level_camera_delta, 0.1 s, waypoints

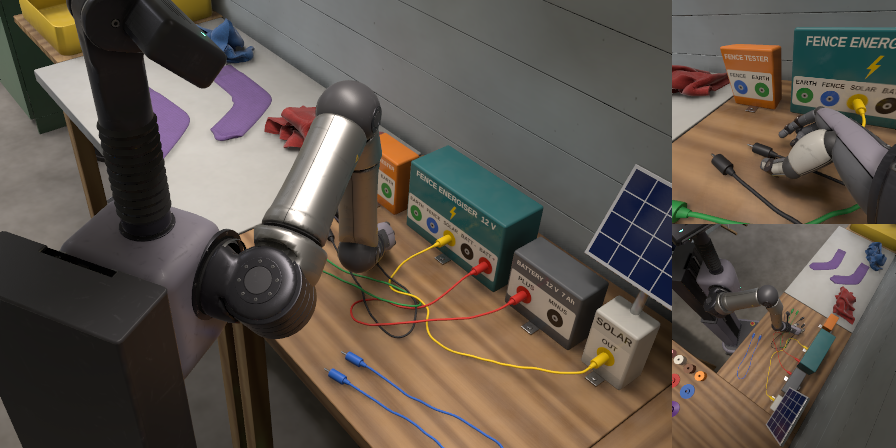R 55 941 1119, -37 67 64, 87 0 50, 23, tips 13 14 105, 13 63 105, 5 36 62, -8 34 56. Base. Camera 974, 0 63 78, 100 0 0

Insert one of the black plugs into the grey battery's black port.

R492517514500499500496t500503500i500496500m499500500r500500500 B500500500
